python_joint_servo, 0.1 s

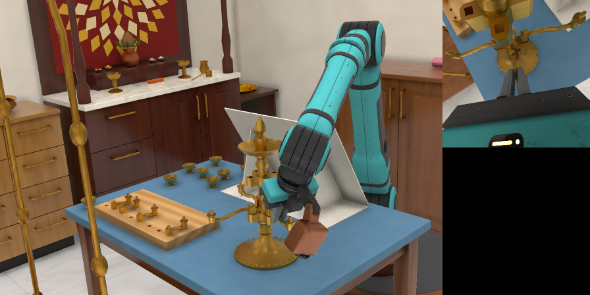R joints -48 17 92 -24 96 -43, 576 434 133, 4 -57 -82, -100 -6 0, 8. Base. Camera 1002 1486 642, -27 -92 -29, -95 30 -7
arm.servo_j([-0.835, 0.300, 1.598, -0.423, 1.679, -0.751])
arm.gripper.move(0.008)
base.move(0.000, 0.000, 0.000)

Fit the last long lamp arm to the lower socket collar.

arm.servo_j([-0.834, 0.300, 1.600, -0.419, 1.671, -0.751])
arm.gripper.move(0.000)
